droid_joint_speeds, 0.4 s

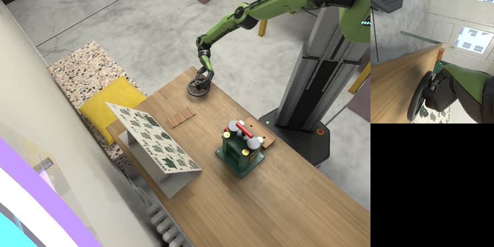R joints -31 49 23 85 -37, 159 -611 55, 84 -40 -36, 41 91 -5, 22, tips 16 27 124, 21 64 126, 4 64 126, -12 57 122. Torso joints 855. Base. Camera 936 -344 1071, -45 -23 -86, -27 96 -11

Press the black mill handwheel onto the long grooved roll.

[-0.07, 0.08, 0.03, 0.13, 0.06, 0.93, 0.000, 0.007, -0.003, 0.001, -0.004, -0.002, 0.000, 0.000, 0.000, 0.000, 0.000, 0.000, 0.000, 0.000, 0.000, 0.000]
